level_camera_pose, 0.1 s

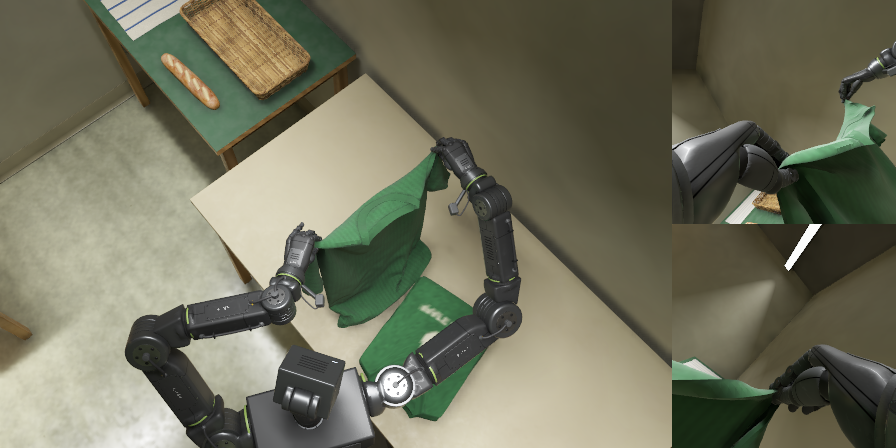R 189 1483 838, -40 63 67, -33 -78 54, 0, tips 12 36 106, 22 42 105, 3 42 107, -11 38 103, -23 40 92. L -102 1484 602, 30 75 58, -10 63 -77, 0, tips 15 -32 104, 17 -43 106, 5 -40 106, -11 -38 102, -23 -75 92. Base. Camera 2030, -4 92 40, 100 4 0
R547871460460563567467422554000t500500500i500500500m500500500r500500500l500500500 L474871401530575558490563423000t500500500i500500500m500500500r500500500l500500500 B500500500

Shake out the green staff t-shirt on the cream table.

R543879465461565565467424555000t503525490i494487494m501491495r500501500l500501500 L470879406530577556489561422000t500483493i499511496m499507496r500499500l501500500
